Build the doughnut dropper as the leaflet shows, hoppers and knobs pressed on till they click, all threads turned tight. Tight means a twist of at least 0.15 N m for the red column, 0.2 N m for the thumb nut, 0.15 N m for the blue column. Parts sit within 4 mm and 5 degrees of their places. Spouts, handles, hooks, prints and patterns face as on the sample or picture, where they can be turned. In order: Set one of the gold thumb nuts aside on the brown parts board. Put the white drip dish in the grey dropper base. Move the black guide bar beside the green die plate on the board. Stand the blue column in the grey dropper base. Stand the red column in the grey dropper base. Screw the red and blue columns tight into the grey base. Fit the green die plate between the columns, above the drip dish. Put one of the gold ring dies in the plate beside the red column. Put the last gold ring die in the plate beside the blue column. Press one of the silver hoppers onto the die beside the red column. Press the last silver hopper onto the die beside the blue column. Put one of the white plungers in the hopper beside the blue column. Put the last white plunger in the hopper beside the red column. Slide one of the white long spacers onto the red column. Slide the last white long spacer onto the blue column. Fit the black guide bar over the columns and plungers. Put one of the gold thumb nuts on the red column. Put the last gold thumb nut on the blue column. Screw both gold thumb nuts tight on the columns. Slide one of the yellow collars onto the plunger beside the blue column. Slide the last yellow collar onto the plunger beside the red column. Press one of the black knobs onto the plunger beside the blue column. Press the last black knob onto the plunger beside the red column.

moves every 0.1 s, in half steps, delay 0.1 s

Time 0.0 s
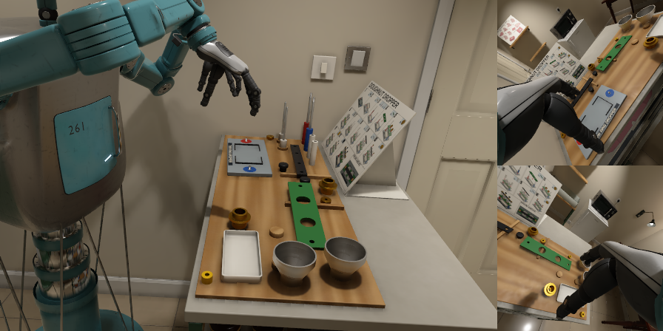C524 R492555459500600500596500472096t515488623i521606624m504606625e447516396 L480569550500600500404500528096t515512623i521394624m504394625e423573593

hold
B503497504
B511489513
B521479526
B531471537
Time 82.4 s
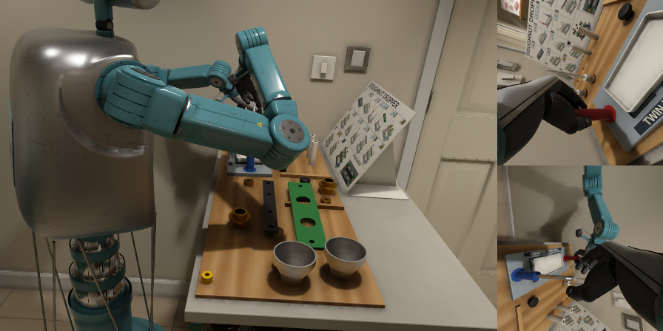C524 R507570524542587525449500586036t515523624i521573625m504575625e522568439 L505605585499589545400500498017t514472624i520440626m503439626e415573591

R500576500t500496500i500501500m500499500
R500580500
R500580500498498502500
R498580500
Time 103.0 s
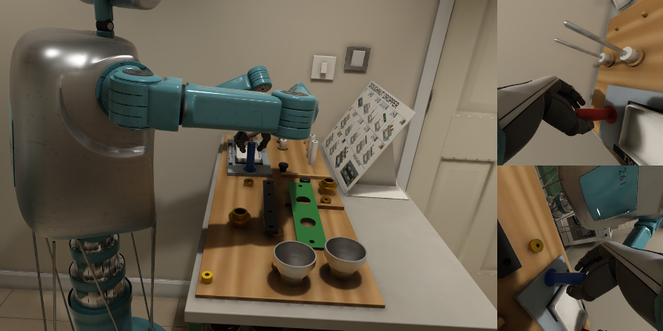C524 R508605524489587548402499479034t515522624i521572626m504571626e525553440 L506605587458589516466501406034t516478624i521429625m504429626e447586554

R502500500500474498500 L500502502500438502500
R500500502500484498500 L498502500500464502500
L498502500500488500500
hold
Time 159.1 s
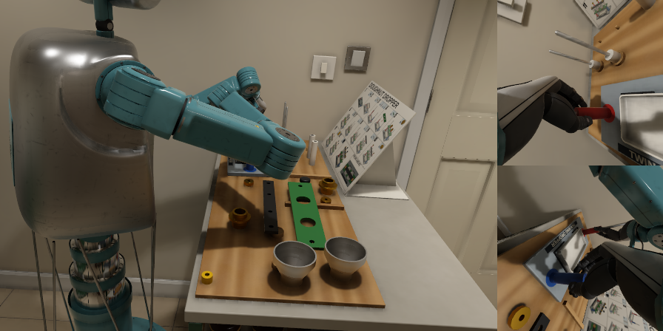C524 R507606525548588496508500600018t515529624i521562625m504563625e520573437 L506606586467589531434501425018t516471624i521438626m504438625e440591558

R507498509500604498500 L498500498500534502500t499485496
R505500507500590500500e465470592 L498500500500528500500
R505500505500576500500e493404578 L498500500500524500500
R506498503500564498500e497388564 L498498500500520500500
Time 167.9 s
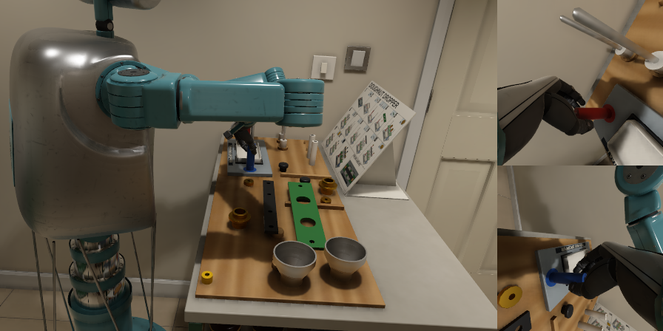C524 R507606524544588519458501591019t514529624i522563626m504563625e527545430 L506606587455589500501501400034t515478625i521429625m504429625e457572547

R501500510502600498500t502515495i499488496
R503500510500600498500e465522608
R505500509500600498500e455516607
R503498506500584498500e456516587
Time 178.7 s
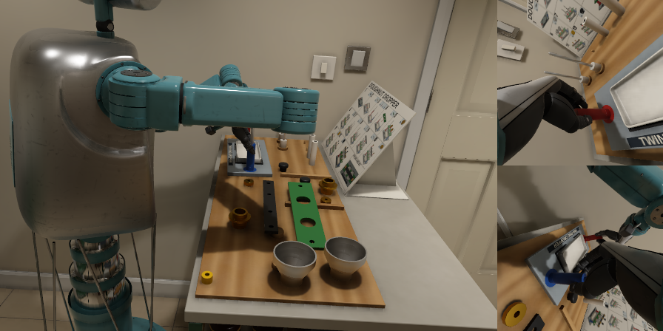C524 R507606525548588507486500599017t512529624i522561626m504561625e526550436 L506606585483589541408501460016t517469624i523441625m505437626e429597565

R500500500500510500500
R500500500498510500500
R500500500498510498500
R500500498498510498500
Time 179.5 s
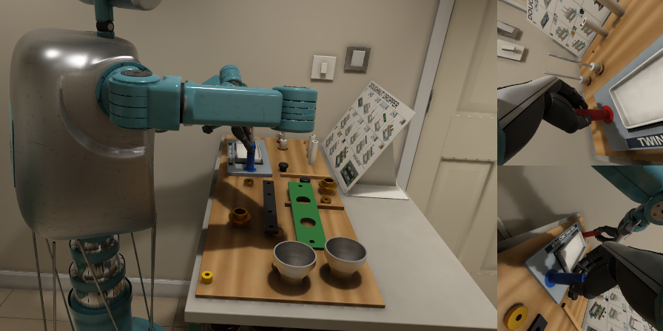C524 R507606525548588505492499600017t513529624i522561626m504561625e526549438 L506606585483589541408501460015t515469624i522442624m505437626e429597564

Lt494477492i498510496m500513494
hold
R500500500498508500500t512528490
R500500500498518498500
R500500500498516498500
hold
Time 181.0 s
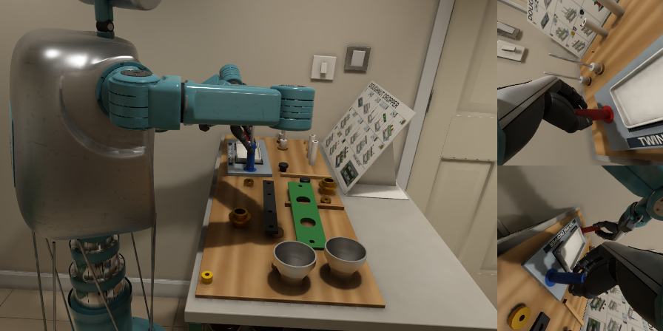C524 R507606525548588499501501600021t513527625i522564626m504563625e525550441 L506606585483589541408501460020t515472625i522440625m504435626e430597565

Rt501494499i500508499m500507499 Lt499506499i499491500m500493499
R500498500t501490500i499514499m500512500 Lt500512499i499484500m500489499
Rt502492500i499511500 L500500500t500509500i499484500m500491500
Ri499506501 Li500492500m500495500
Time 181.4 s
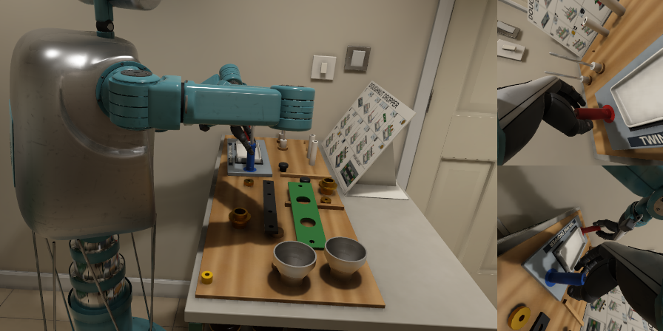C524 R507606525548588499501500600041t514519624i522575625m504574625e525550441 L506606585483589541408501460041t515481624i521426625m504425625e429597565

R500500500t501499500
Ri500499500
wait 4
Rt500494500i500506500m500506500 L503492492t501505500i500495501m500494500
Rt500488500i500512500m500512500 L507480481
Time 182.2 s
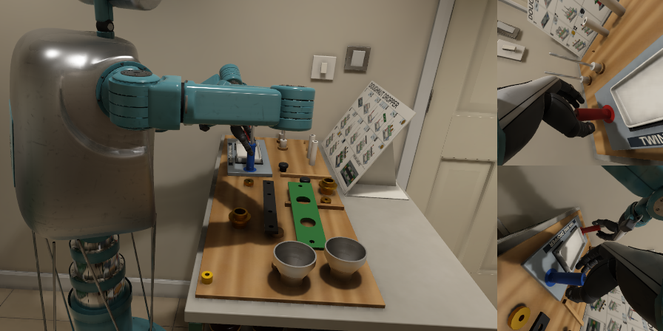C524 R507606525548588499501500600043t515518624i522576625m504576625e525550441 L506606585483589541408501460044t515483625i521424625m504424625e430597565

Rt500483500i500517500m501516500 L503460464e519478507
Rt500482500i499518500m501517500 L494450455498502500500t500502500e518474513
L477458465493512493500
L461474478488522486500
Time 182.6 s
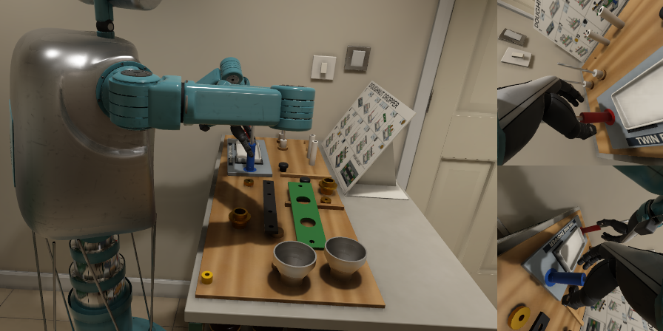C524 R507606525548588499501500600075t515502624i521592626m504592625e525550441 L506598579483590541408501461054t515487625i521419626m504418625e433593565

Ri500501500 L443486492484526484500
L432494499482528483500
L427498502482528483500
L423500504484528484500
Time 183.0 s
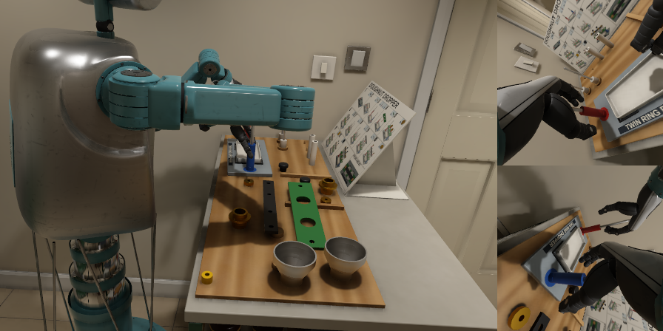C524 R507606525548588499501500600088t515495624i521598625m505598625e525550441 L494595575503595531402510480054t515488625i521419626m504418625e416601570

L423500504484526484500
L423500504482526483500
L425500504482528483500
L425502504484528484500
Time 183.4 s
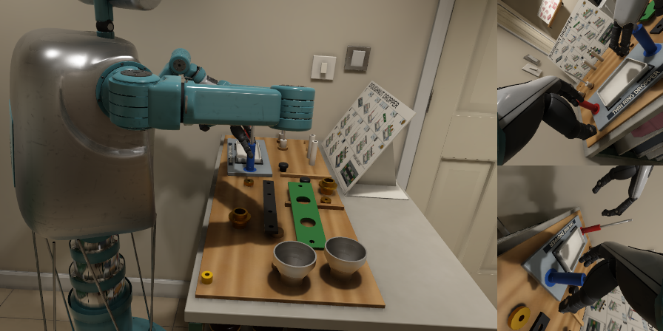C524 R507606525548588499501500600088t515495624i521598625m505598625e525550441 L480594575519596519402520496054t515488625i521419626m504418625e399605571

L425502504484528484500
L425500504484526484500
L429500504484524484500e432512463
L437500504486522486500
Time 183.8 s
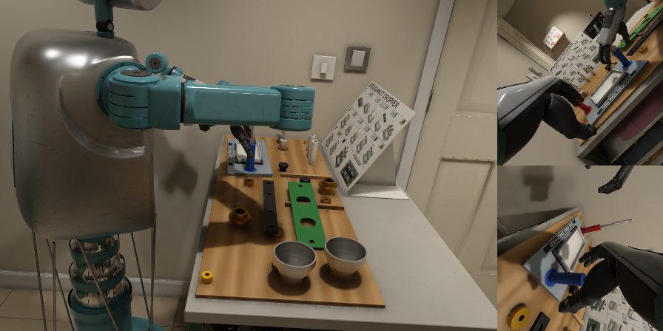C524 R507606525548588499501500600088t515495624i521598625m505598625e525550441 L464594575534594502407533513055t515488625i521419626m504418625e378608567

L455502502489518490500
R500498500 L473502502493512495500
R498488500 L488502502
R496472499 L496502501498500500500
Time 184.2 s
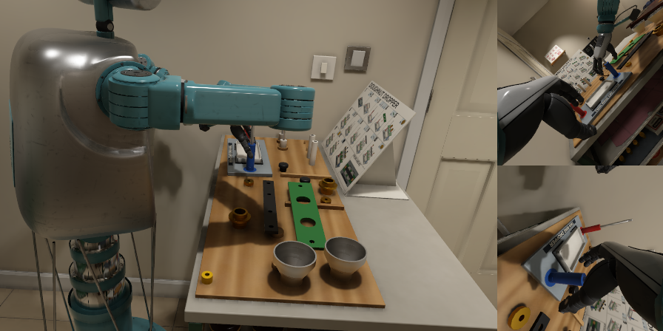C524 R507605525548588499501500600088t515495624i521598625m505598625e525549441 L454594576541591490412542522055t515488625i521419626m504418625e370610561

R492448501 L500500500
R490426501e497450506
R486412502e495440507
R486406500e494440503
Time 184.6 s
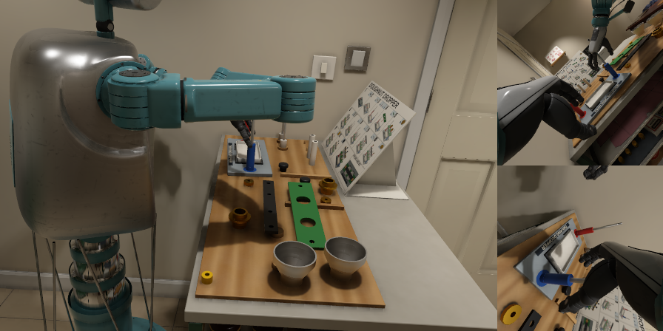C524 R506595525548588499501500600088t515495624i521598625m505598625e525543442 L453594576541590490412543522055t515488625i521419626m504418625e370610561

R492404497e492444499
R499406492500502500500e493444489
R512426484502508502500
R525450477505516505500
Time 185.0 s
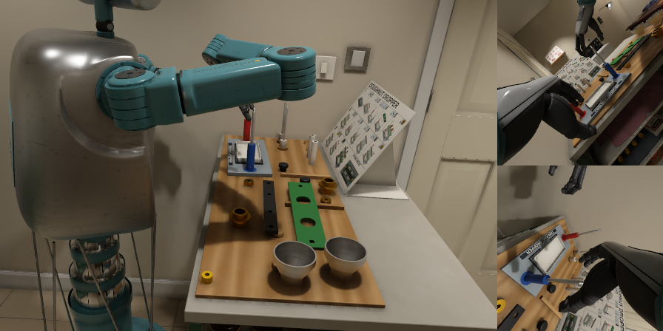C524 R504573524548588499502500600088t515495624i521598625m505598625e523529439 L453594576541590490412543522054t515488625i521419626m504418625e370610561

R534474476507526507500
R535492479509532509500
R537504477509534509500
R542512473509534509500
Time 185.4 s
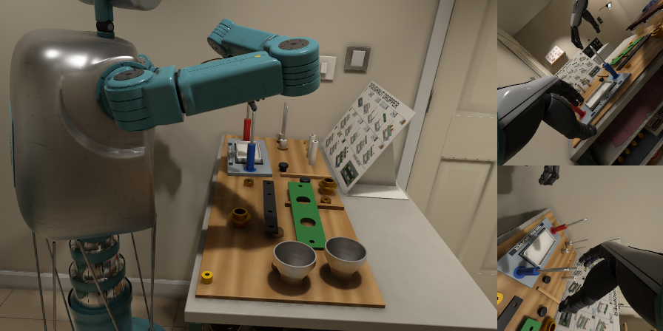C524 R510568519543590496518496598088t515495624i521598625m505598625e524528435 L453594576541590490412543522055t515488625i521419626m504418625e370610561

R546520470511534510500
R551528467511534508500
R551530465511534508500
R547530464509534509500
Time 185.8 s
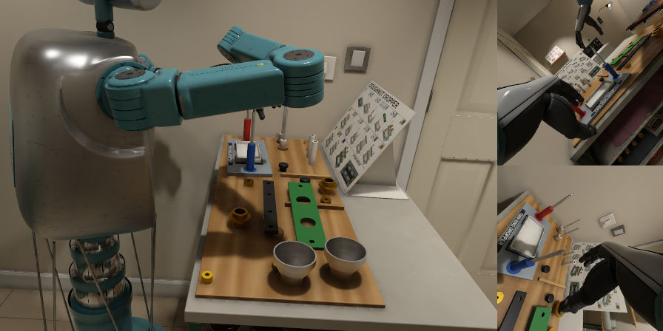C524 R519572513535593493543491590088t515495624i521598625m505598625e526533429 L453594576541590490412543522055t515488625i521419626m504418625e370610561

R544530462509534509500e503516466
R542532459509532509500
R538530455511532510500
R537532453511534510500
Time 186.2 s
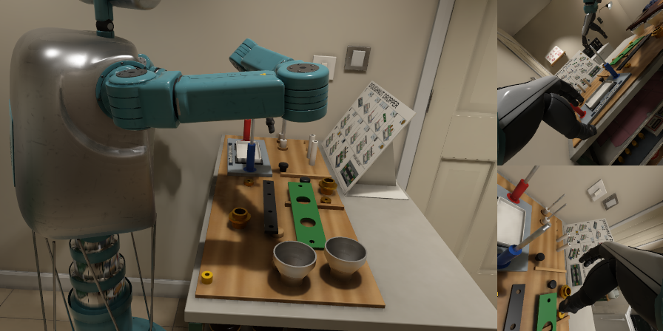C524 R529579504527596492565489575088t515495624i521598625m505598625e527537421 L453594576541590490412543522055t515488625i521419626m504418625e370610560

R533532452509534509500
R529532449509534509500
R525532447509534509500
R524530445509534509500
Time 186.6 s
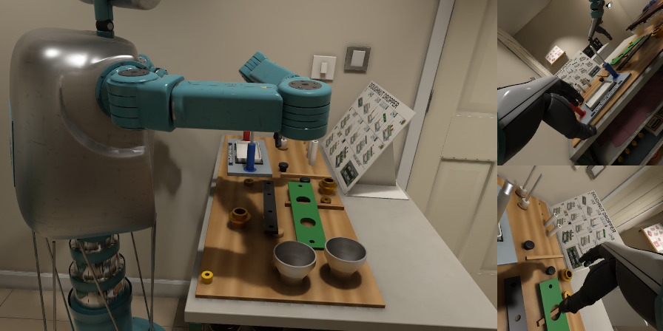C524 R536586494517598494582489556088t515495624i521598625m505598625e527543412 L453594576541590489412543522055t515488625i521419626m504418625e370610560

R520532442509534509500e492512455
R516532442511534510500
R514532439511534510500
R516532440509534509500
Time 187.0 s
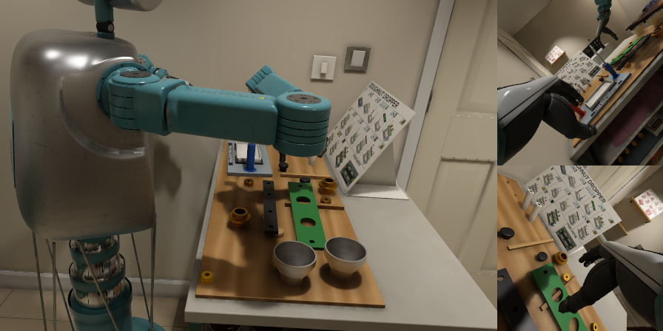C524 R540593482509600498594492532088t515495624i521598625m505598625e525547402 L453594576541590490412543522055t515488625i521419626m504418625e370610561

R514534443509534509500
R513538451509532509500
R509542461507524507500
R508548469505518505500
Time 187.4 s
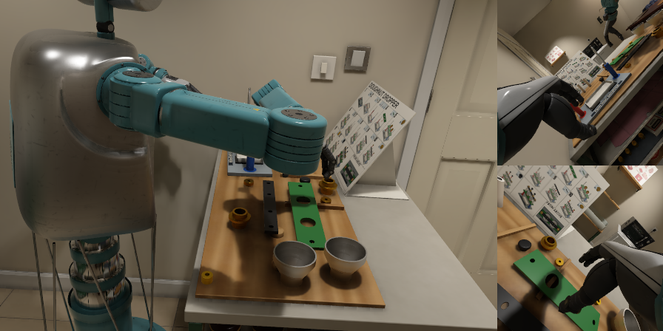C524 R543601469501600504600498505088t515495624i521598625m505598625e521552391 L453594576541590490412543522055t515488625i521419626m504418625e370610561

R505554478
R504558486e493514493
R501550492
R500536498
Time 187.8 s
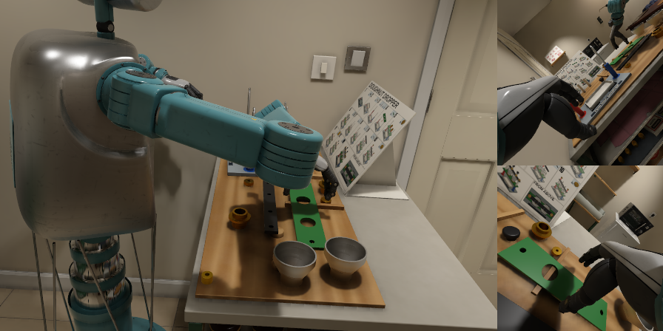C524 R544612465500600506600500499088t515495624i521598625m505598625e519554389 L453594576541590490412543522054t515488625i521419626m504418625e370610561

R500518500
hold
hold
hold
hold
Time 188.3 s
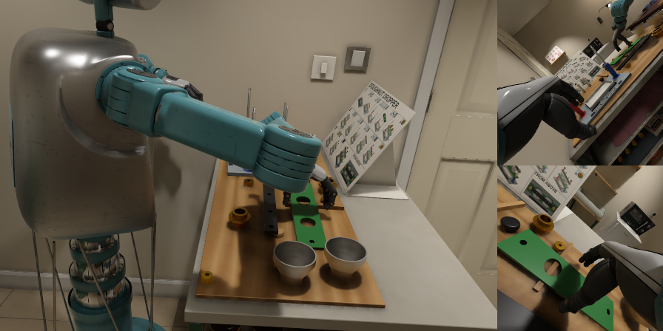C524 R544616465500600506600500500088t515495624i521598625m505598625e519556389 L453594576541590490412543522055t515488625i521419626m504418625e370610560

hold
R502512502
R501526504
R502532502
R500530500
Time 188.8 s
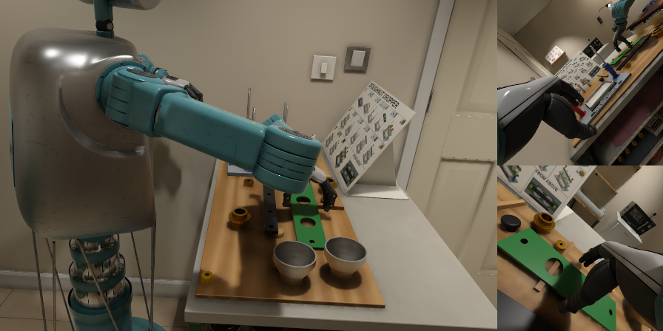C524 R544619465500600506600500500088t515495624i521598625m505598625e519557390 L453594576541590490412543522055t515488625i521419626m504418625e370610560

R500518500
R500506500
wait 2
Rt500506500i500495500m500494500
hold
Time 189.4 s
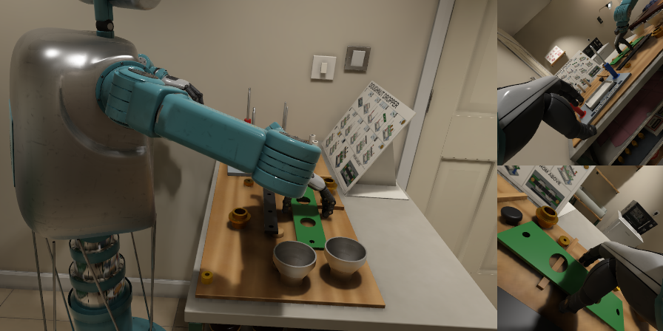C524 R544623465500600506600500500088t515495624i521598625m505598625e519559390 L453594576541591490412543522055t515488625i521419626m504418625e370610560

hold
Rt500505500i500496500m500495500
Rt500506500i500496500m500495500
Ri500496500m500495500
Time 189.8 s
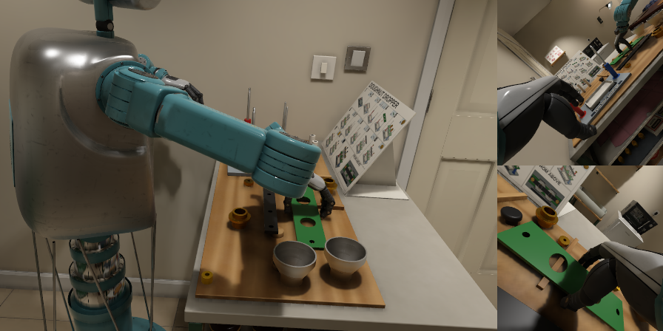C524 R544623465500600506600500500076t515501624i521593625m505592625e519559390 L453594576541591490412543522055t515488625i521419626m504418625e370610560

Rt500505500i500496500m500495500
Rt500505500i500496500m500495500
Rt501500500i500496500m499500500
Ri500495500
Rt500506500i500497500m500498500
Rt501520499i500490500m500493500
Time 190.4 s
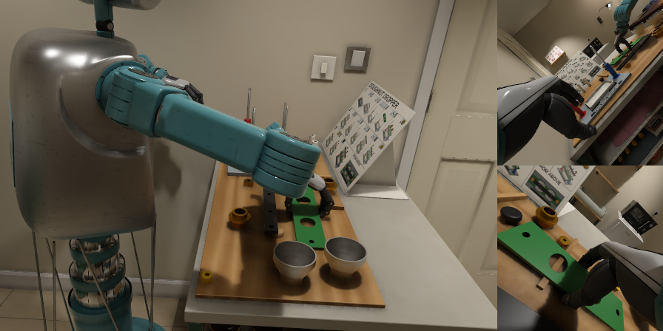C524 R544623465500600506600500500066t515505624i521586625m504587625e519559390 L453594576541590490412543522055t515488625i521419626m504418625e370610560

Rt501533496i500482499m500489499
Rt502535494i500479498m500488498
R500494500t502535493i500478497m500487498
R500482500
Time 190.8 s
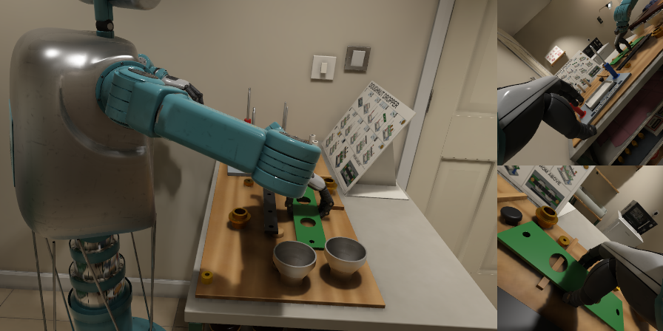C524 R544623465500600506600500500062t515509624i521586626m504586625e519559390 L453594576541591490412543522055t515488625i521419626m504418625e370610560

R499464510
R498444526i499478497
R495436550e522478543 L500500500
R494440572498500500500e531478571
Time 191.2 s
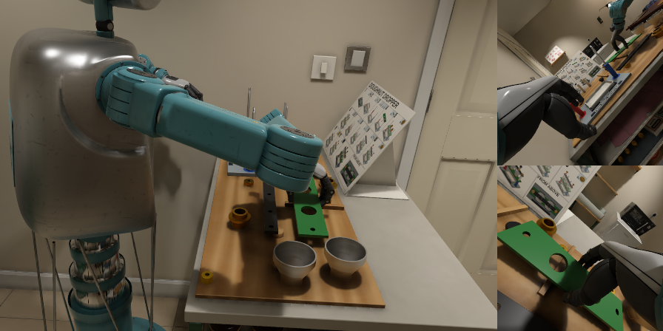C524 R544612470500600506600500500062t515509624i521586625m504586625e521555394 L453594575541591490412543522055t515488625i521419626m504418625e370610561

R492444586498498500500e530482589
R492446592498498500500e526480594
R492446590498498500500
R490446589
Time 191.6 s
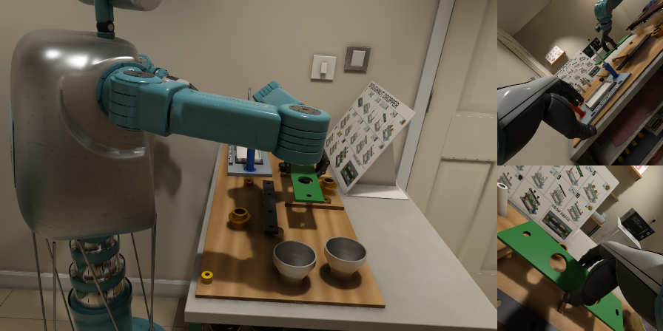C524 R542602487500600505600500501062t515509624i521586625m504586625e526552409 L454594576541591490412542522055t515488625i521419626m504418625e370610561

R486448589
R484448589498498500500
R478446586
R472444585e484466591
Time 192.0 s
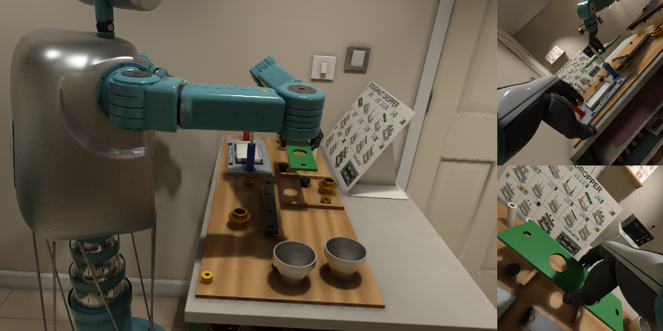C524 R539591506500600503600500502062t515509624i521586625m504586625e527548429 L453594576541591490412542522055t515488625i521419626m504418625e370610561

R469444583500498500500e478458586
R465446580e473448581
R459448577498498500500e465438578
R455444577e455434579
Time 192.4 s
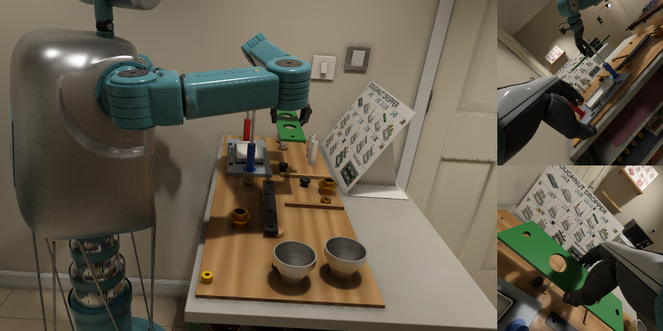C524 R531578526500600502600500503062t515509624i521586625m504586625e520536452 L454594576541591490412542522054t515488625i521419626m504418625e370610561

R450444574500498498500e451452576
R446446571500498500500e445460575
R446450571498498500500e436456570 Le502504500
R446446571e428458567
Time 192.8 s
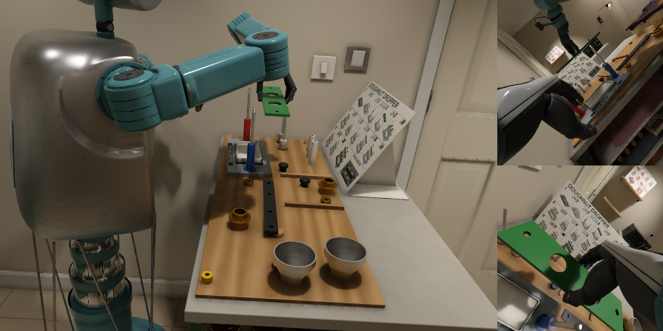C524 R520566541500600500600500504062t515509624i521586625m504586625e508525468 L454594576541591490412542522054t515488625i521419626m504418625e371610561

R444454567500498500500e426474567
R445468563500498500500e425488564
R458498553e438502552
R475530533
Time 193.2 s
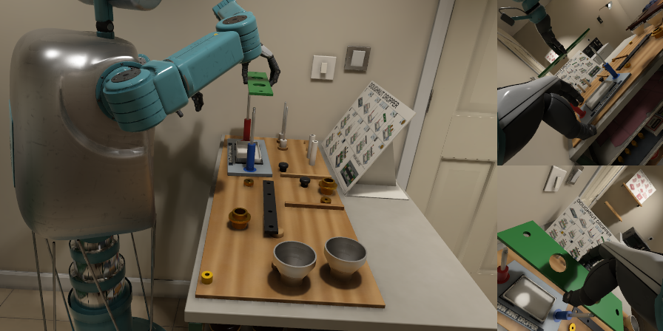C524 R509560554500600500600500505062t515509624i521586625m504586625e496522479 L453594576541591490412542522054t515488625i521419626m504418625e371610561

R490546513
R497540504
R500524500
R500510500
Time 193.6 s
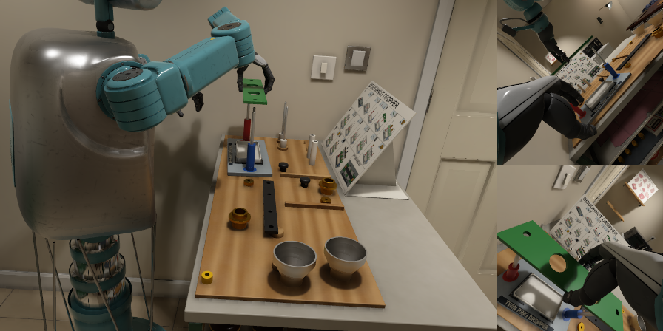C524 R507568557500600500600500505062t515509624i521586625m504586625e492526483 L454594575541591490412542522055t515488625i521419626m504418625e371610561

hold
hold
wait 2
R498500500498498500500
R498504498
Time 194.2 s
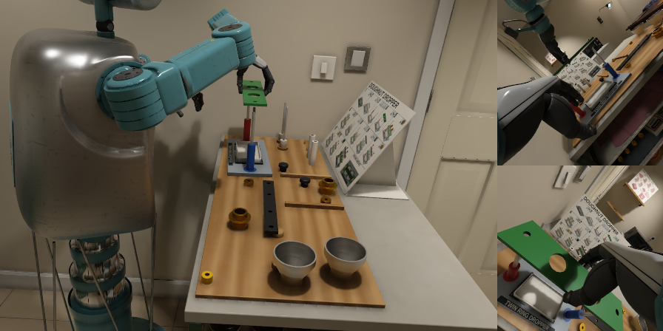C524 R507569557500600500600500505062t515509624i521586625m504586625e493527483 L453594576541590490412543522055t515488625i521419626m504418625e371610560

R496508497496498499500t501534494m501487498
R498510498
R498510500
R500510500
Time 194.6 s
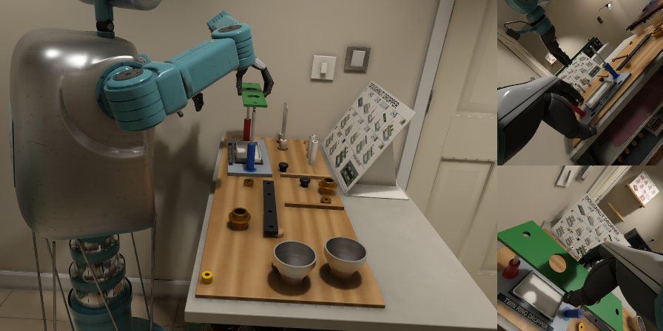C524 R506570556500600498600500506062t515509624i521585625m504586625e493527483 L453594576541591490412543522055t515488625i521419626m504418625e371610560

R500510500
R500512500
R498512500
R500510500
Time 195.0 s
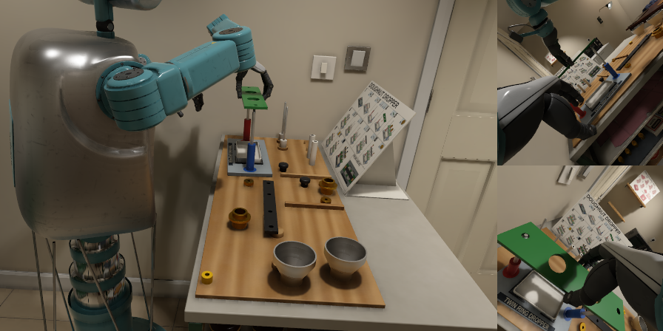C524 R506573556500600498600500506062t514509624i521585625m504586625e493529483 L453594576541590490412543522055t515488625i521419626m504418625e371610560

R500510500
R500510500
R500510500
R500508500
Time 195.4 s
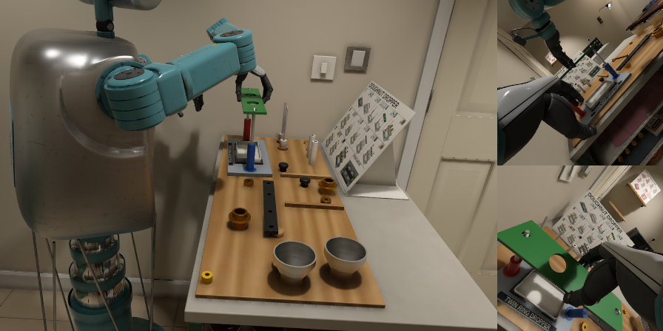C524 R506576556500600498600500506062t514509624i521585625m504586625e494530483 L453594576541591490412543522055t515488625i521419626m504418625e371610560

R500506500
R500504500
hold
Rt503535493
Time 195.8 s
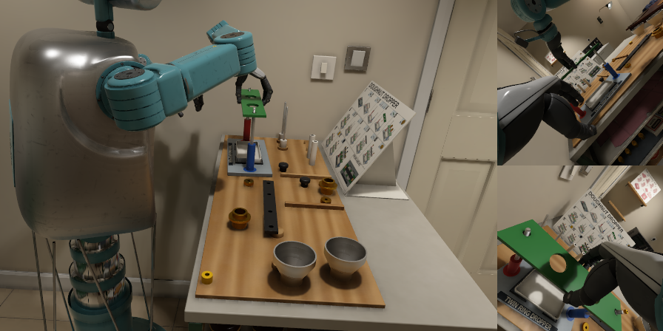C524 R506577556500600498600500506062t514509624i521585625m504586625e494531483 L453594576541591490412543522055t515488625i521419626m504418625e371610560

hold
hold
R500506500
R500518500
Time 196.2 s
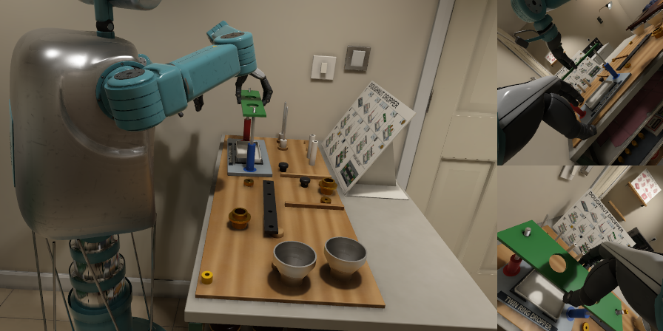C524 R506578556500600498600500506062t515509624i521585625m504586625e494531483 L453594576541590490412543522055t515488625i521419626m504418625e371610560

R500538500
R500554500
R500564500
R500568498
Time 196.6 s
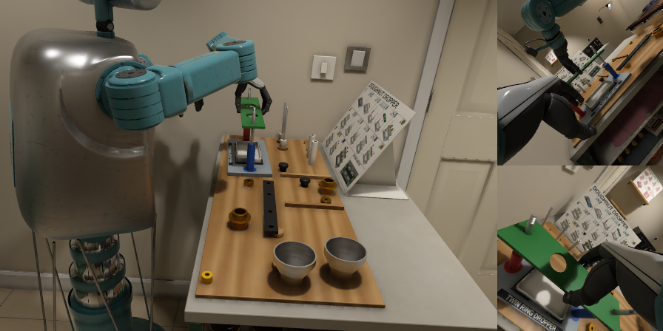C524 R506587556500600498600500506062t515509624i521585625m504586625e495535483 L453594576541591490412543522055t515488625i521419626m504418625e371610560

R498560500
R500546500e502540502
R500532500e502536498
R500522498e502526498
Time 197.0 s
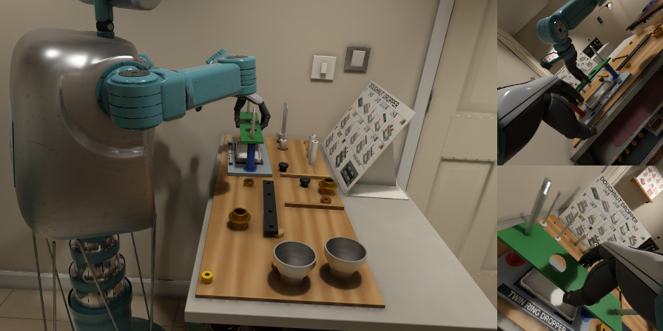C524 R506599556500600498600500506062t515509624i521585625m504586625e496546484 L453594576541591490412543522055t515488625i521419626m504418625e371610560

Re502512498
R500502500
hold
hold
hold
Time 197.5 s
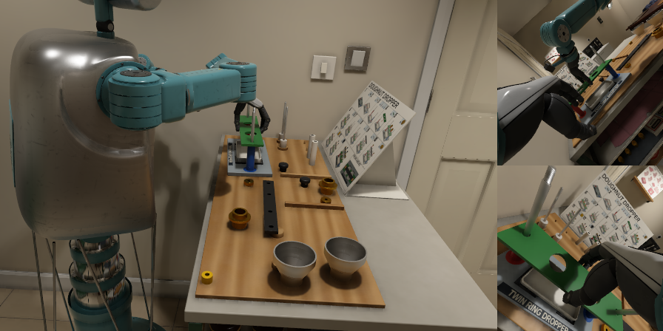C524 R506600556500600498600500506062t515509624i521585625m504586625e496547484 L453594576541590490412543522055t515488625i521419626m504418625e371610561

hold
R498500500
R498502500
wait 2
Rt502523497i499486499m500491499
R500500500t500505500i500497500m500498500
Rt500499500i500501500m500501500
Rt500499500i500501500m500502500
Rt500499500i500502500m500502500
R500498500t500498500i500502500m500502500
R500494500t500492500i500507500m500506500
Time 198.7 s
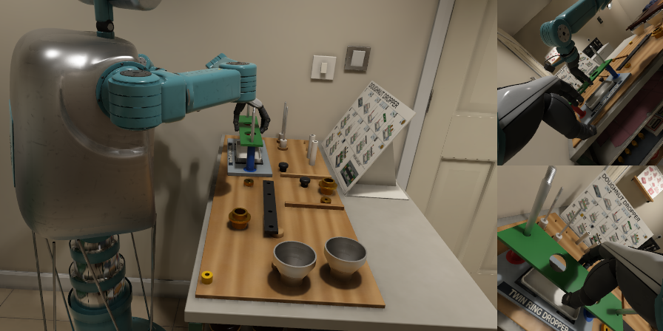C524 R506600556500600498600500506067t515506624i521588625m504588625e496547484 L453594575541590490412543522055t515488625i521419626m504418625e371610561

R500488500t500491500i500509500m500508500
R500480500t500494500i500506500m500505500
R500478500t500499500i500501500
R500484500
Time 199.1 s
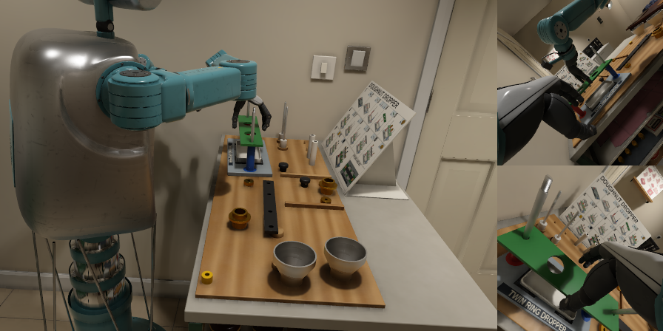C524 R506597556500600498600500506083t515498624i521596625m504595625e496545483 L453594575541590490412543522055t515488625i521419626m504418625e371610561

hold
hold
hold
R500488500t500505500i500495500m500495500
R504474499500498500500t500511500i500489500m500489500
